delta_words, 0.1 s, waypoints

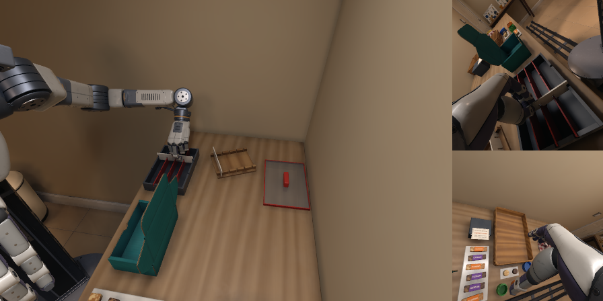R -231 265 138, 0 100 0, 75 0 -66, 96, tips 15 -12 123, 21 106 124, 4 106 125, -13 107 122, -28 104 102. L -186 659 731, 4 100 -8, 20 7 98, 0, tips 15 -39 124, 23 -53 125, 6 -53 125, -10 -43 56, -22 -42 51. Base. Camera 721, 0 65 76, 100 0 0

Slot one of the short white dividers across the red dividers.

R right 0 L right 3 down 11 tipaway 1 tipleft 4 open 1t502486495i499506498m499505497r500501500l501500500 B500500500
